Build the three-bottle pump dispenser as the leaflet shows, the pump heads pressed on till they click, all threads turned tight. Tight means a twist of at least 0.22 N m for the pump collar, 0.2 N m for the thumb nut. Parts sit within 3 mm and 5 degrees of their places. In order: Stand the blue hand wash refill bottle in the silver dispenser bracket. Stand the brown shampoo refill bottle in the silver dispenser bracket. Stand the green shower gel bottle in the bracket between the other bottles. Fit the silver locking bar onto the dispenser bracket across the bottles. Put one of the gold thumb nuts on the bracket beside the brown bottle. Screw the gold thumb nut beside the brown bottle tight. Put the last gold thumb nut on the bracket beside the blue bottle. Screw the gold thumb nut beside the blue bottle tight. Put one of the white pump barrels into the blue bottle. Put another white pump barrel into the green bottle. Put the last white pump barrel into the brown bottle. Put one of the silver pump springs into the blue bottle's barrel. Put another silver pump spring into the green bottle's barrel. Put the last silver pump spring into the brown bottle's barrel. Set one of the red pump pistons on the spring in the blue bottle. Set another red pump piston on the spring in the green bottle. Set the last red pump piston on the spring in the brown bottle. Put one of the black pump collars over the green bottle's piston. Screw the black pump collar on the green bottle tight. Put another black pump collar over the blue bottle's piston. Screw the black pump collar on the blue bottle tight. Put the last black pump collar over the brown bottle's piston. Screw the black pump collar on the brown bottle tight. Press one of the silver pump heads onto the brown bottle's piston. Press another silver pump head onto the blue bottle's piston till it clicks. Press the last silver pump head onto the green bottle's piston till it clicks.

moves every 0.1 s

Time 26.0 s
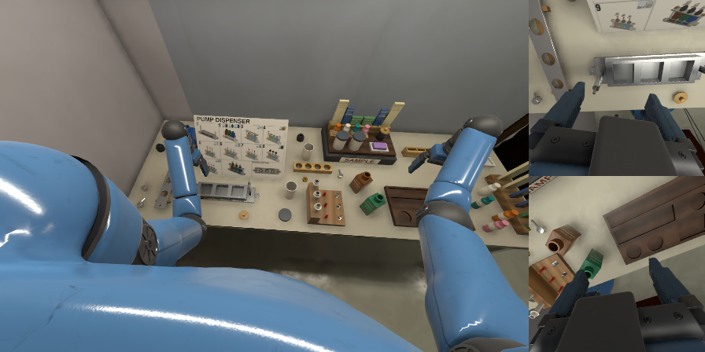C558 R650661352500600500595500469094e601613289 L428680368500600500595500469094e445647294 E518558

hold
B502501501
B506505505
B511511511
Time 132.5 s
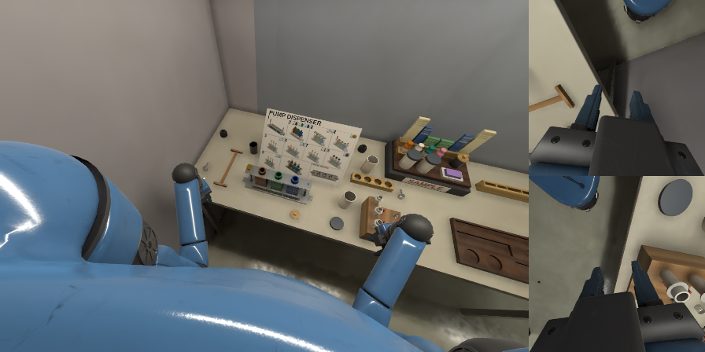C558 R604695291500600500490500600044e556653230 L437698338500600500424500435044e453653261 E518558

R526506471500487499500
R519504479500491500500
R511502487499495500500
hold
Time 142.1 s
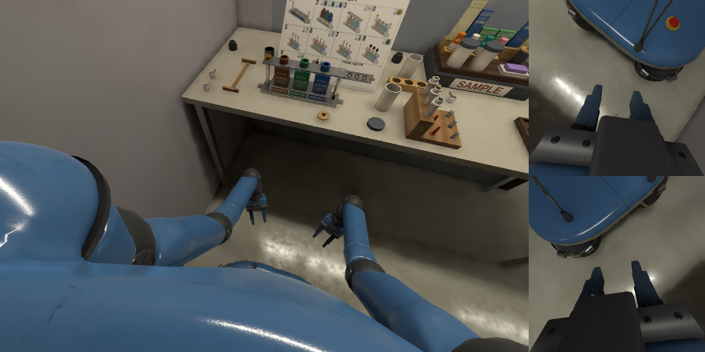C558 R561732308457582461433500574044e566645263 L494732329512582444402500479044e464645295 E518558

R500519499e500521499 L500519500e500521499
R500517500e499521497 L500516500e499521497
R500513500e499521496 L500513499e499521496
R500510500e499515498 L500510499e499515497
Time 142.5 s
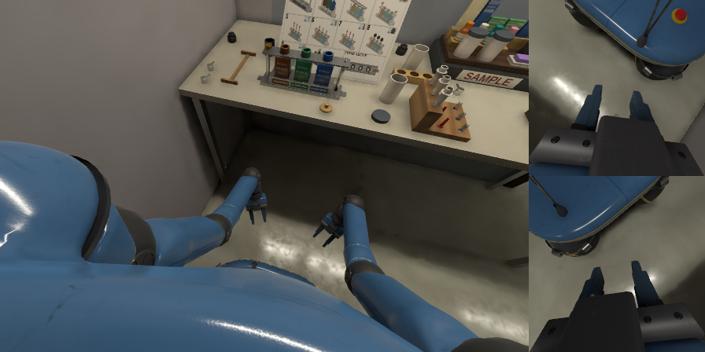C558 R561730307457582461433500574044e565646262 L494730329512582444402500479044e464646294 E518558

R500507500e500508500 L500507500e500508500
R500504500e500503500 L500504500e500503501
hold
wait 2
R500501500 L500501500
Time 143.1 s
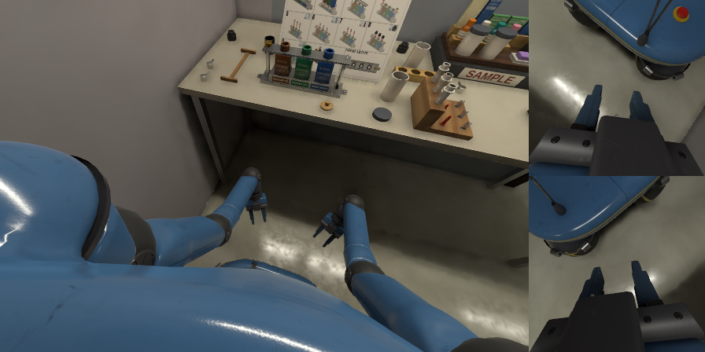C558 R561730308457582461433500574044e565646262 L494730329512582444402500479044e464646294 E518558

R500504500e500504500 L500504500e500504500
R500508500e500509500 L500508500e500508500
R500512500e500513499 L500512500e500513500
R500516500e500516500 L500516500e500516500
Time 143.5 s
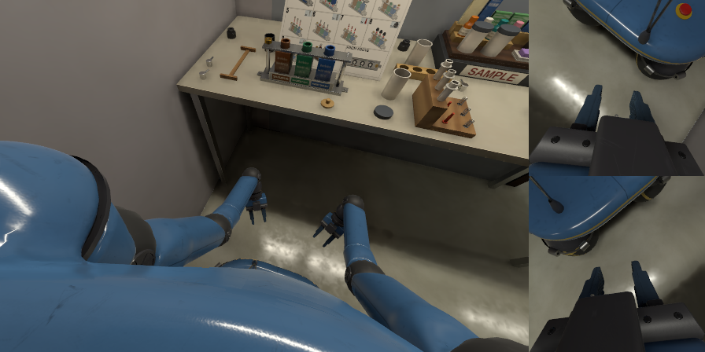C558 R561730308457582461433500574044e565646262 L494730329512582444402500479044e464646294 E518558

R500520500e500519500 L500520500e500519501
R500523500e500520501 L500523500e501520502
R500526500e501519503 L500526500e501519503
R500523500e501519502 L500523500e501520502
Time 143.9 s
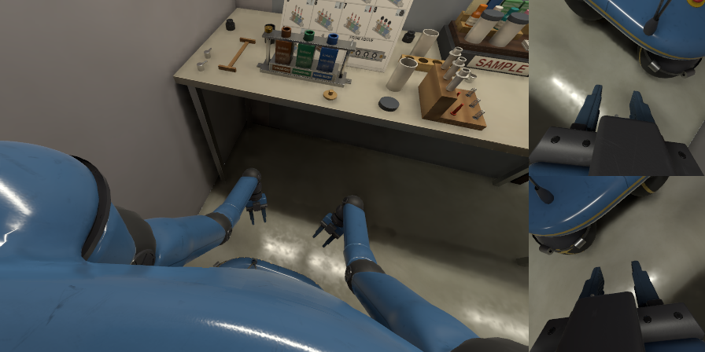C558 R561732307457582461433500574044e565646263 L494732329512582444402500479044e464646295 E518558

R500521500e500520500 L500521500e500520501
R500520500e500520500 L500520500e500520500
R500519500e500520499 L500519500e500520499
R500519500e500520499 L500519500e500520500
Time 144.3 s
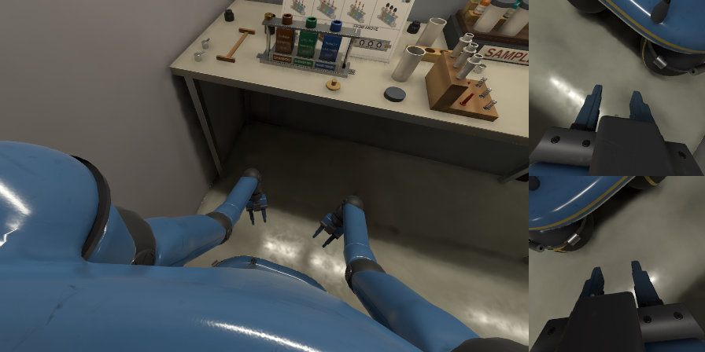C558 R561732308457582461433500574044e566646263 L494732329512582444402500479044e464646295 E518558

R500519500e500520499 L500519500e500520500
R500520500e500520500 L500520500e500520500
R500520500e500520500 L500519500e500520500
R500520500e500520500 L500520500e500520500
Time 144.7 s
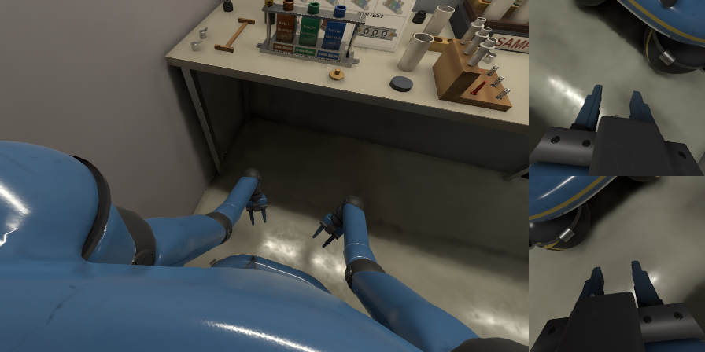C558 R561732307457582461433500574044e565646263 L494732329512582444402500479044e464646295 E518558

R500520500e500520500 L500520500e500520500
R500519500e500520499 L500519500e500520500
R500518500e500520499 L500518500e500520499
R500520500e500520500 L500520500e500520500
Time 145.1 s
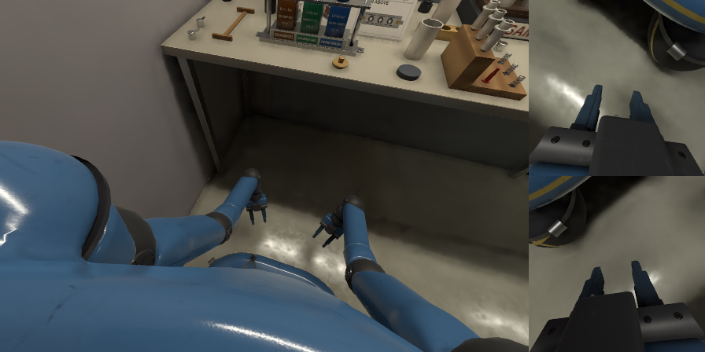C558 R561732307457582461433500574044e565646263 L494731329512582444402500479044e464646295 E518558

R500520500e500521500 L500520500e500521500
R500520500e500521500 L500520500e500521500
R500520500e500520500 L500521500e500520500
R500521500e500520500 L500521500e500520500
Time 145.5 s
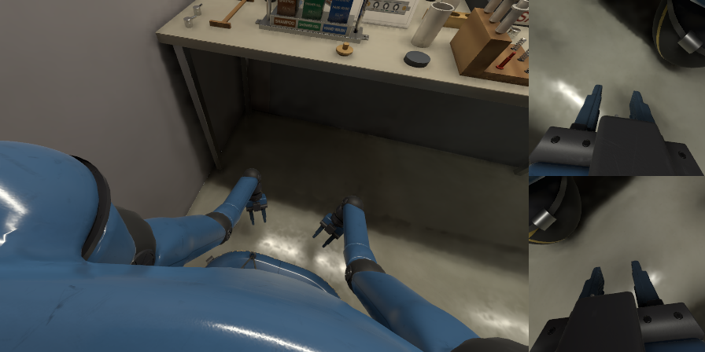C558 R561732307457582461433500574044e565646263 L494732329512582444402500479044e464646295 E518558

R500520500e500521500 L500520500e500521500
R500521500e500521500 L500520500e500521500
R500521500e500521500 L500521500e500521500
R500520500e500521500 L500520500e500521500
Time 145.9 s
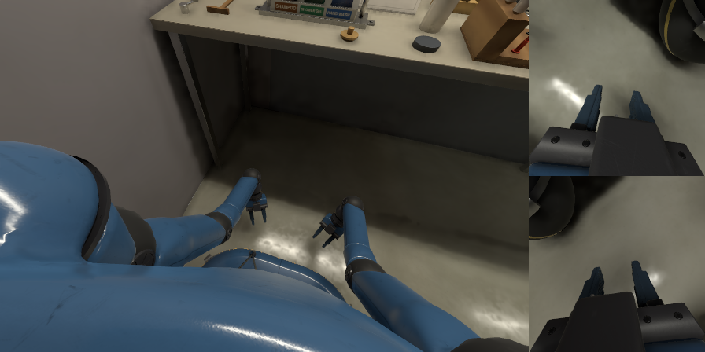C558 R561732307457582461433500574044e566647263 L494732329512582444402500479044e464647295 E518558

R500519500e500521499 L500520500e500521500
R500520500e500521500 L500520500e500521500
R500520500e500521500 L500520500e500521499
R500518500e499521498 L500517500e499521498
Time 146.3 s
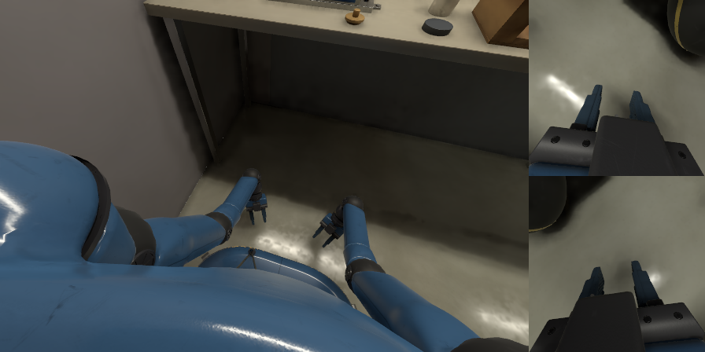C558 R561731308457582461433500574044e565646263 L494731329512582444402500479044e464646295 E518558

R500514500e499522496 L499514500e499522496
R500509500e499515497 L500510500e499515497
R500505500e500507499 L500506499e500507499
R500502500 L500502500
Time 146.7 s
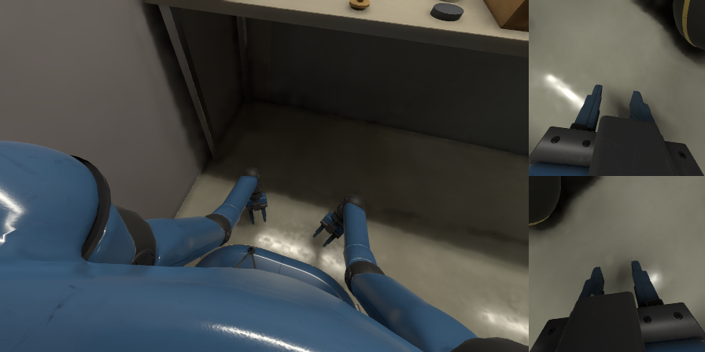C558 R561730308457582461433500574044e565646261 L494730329512582444402500479044e464646294 E518558

hold
hold
hold
R497500500500496501540 L503500498499504500540
R493500501499491502540 L506499497498508500540
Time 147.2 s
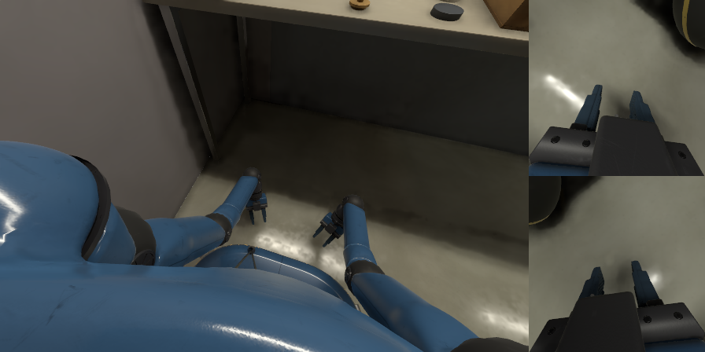C558 R561730308458582460431500573044e565646262 L494730329511581443402500481044e464646295 E518558

R492500502498490502540 L507499497498509500540
R493500501499492501540 L506500497498508500540
R496500500500495501540 L504500498499505500540
L502499500500501500533
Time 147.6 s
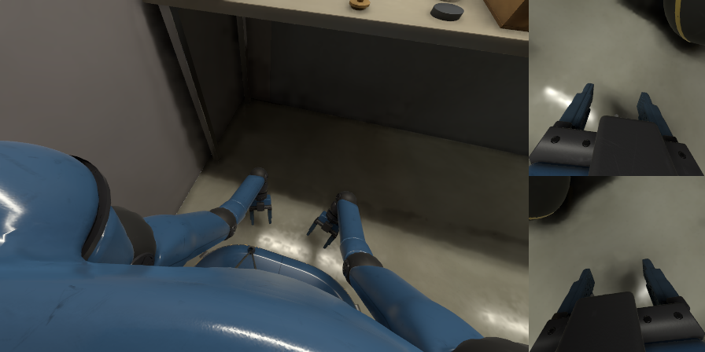C558 R558730308461580454423500564083e564644267 L497730328504580440400500493076e468644298 E518558

L500500500
R500500500
hold
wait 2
E494499
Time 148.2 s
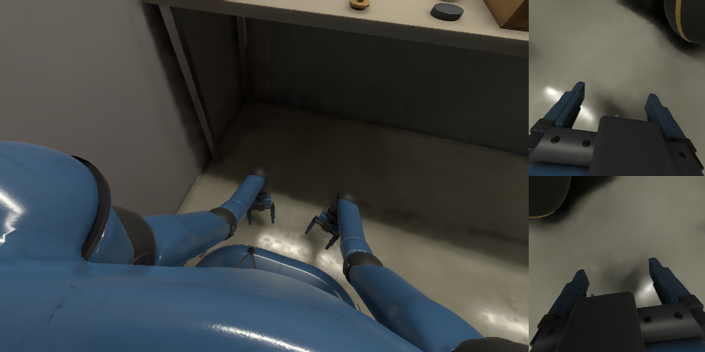C558 R558730308461580454423499564094e564644267 L497730328504580440400499492094e468644298 E518558

E476496
E449491
E418485
E390479
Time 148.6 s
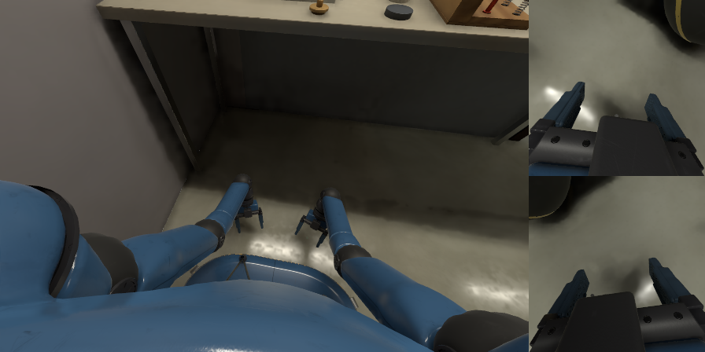C557 R543730317470580448413499549094e557645278 L480730325515580442403499474094e456645291 E507556

E366475
E349472
E340471
E340470
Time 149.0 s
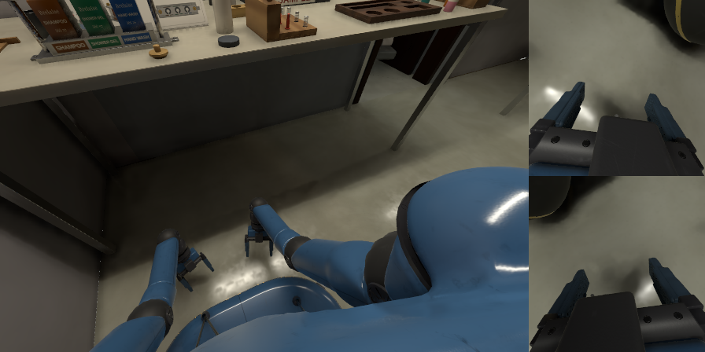C550 R486732325506580440401499489094e520647301 L430732294546580462437499423094e431647253 E472550

E348472
E363475
E386479
E415484
